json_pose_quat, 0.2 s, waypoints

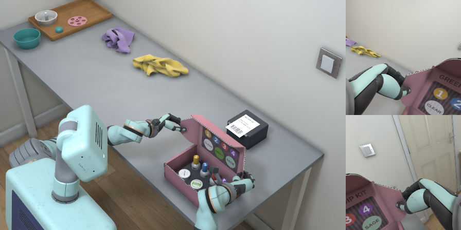R 621 -143 925, 66 62 -42, 68 -73 0, 0, tips 13 35 104, 17 45 106, 3 46 104. L 628 146 924, 63 -66 -41, -72 -69 0, 0, tips 13 -34 104, 17 -44 104, 3 -44 105. Base. Camera -198 -750 2070, 49 57 -67, 76 -66 0
{"right": {"position": [0.621, -0.143, 0.925], "rotation": [0.198, -0.784, -0.310, -0.500], "gripper": 0.000, "thumb": [0.013, 0.035, 0.104], "index": [0.017, 0.045, 0.106], "middle": [0.003, 0.046, 0.104]}, "left": {"position": [0.628, 0.146, 0.924], "rotation": [0.210, 0.773, -0.331, 0.499], "gripper": 0.000, "thumb": [0.013, -0.034, 0.104], "index": [0.017, -0.044, 0.104], "middle": [0.003, -0.044, 0.105]}, "base": [0.000, 0.000, 0.000]}

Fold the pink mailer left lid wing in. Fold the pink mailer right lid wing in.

{"right": {"position": [0.614, -0.124, 0.924], "rotation": [0.162, -0.804, -0.254, -0.512], "thumb": [0.015, 0.046, 0.100], "index": [0.017, 0.035, 0.101], "middle": [0.003, 0.042, 0.103]}, "left": {"position": [0.620, 0.129, 0.924], "rotation": [0.179, 0.795, -0.274, 0.511], "thumb": [0.014, -0.044, 0.100], "index": [0.017, -0.037, 0.101], "middle": [0.004, -0.039, 0.102]}}
